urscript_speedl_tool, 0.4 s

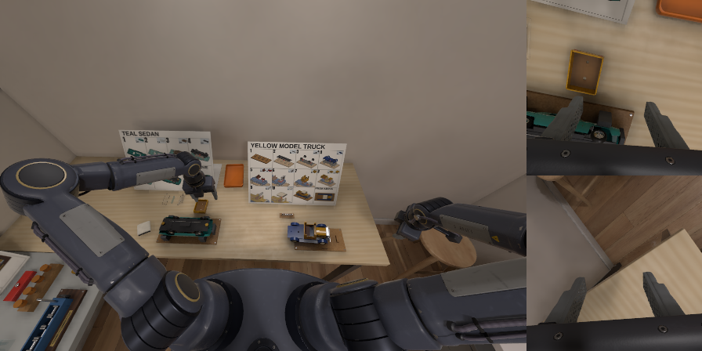R 511 650 274, 25 94 21, -55 32 -77, 66. L -247 673 417, 3 100 3, 99 -3 11, 72. Base. Camera 1582, 0 78 63, 100 0 0

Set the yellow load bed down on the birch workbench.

speedl(in_tool([-0.001, 0.000, -0.001, 0.00, 0.00, 0.00]), a=5) # right
rq_move(101) # right
speedl(in_tool([0.035, -0.115, 0.098, 0.04, -0.09, 0.31]), a=5) # left
rq_move(88) # left
set_base([0.000, 0.000, 0.000])
